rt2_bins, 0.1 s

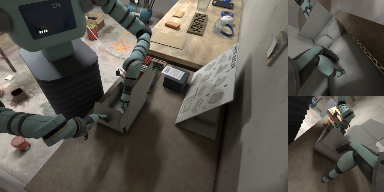R 470 -75 91, -2 13 -99, -14 98 13, 81, tips 13 -11 103, 18 89 104, 3 90 105. L 408 121 15, 5 2 -100, -60 80 -1, 30, tips 13 -18 104, 18 -61 105, 4 -61 105. Base. Camera 819 -175 665, -47 47 -75, 66 75 6

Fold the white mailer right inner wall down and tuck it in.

0 128 131 129 129 129 133 0 128 128 128 128 128 128 128 128 128 128 128 128 128 128 128 207 128 128 128 128 128 128 128 128 128 128 128 128
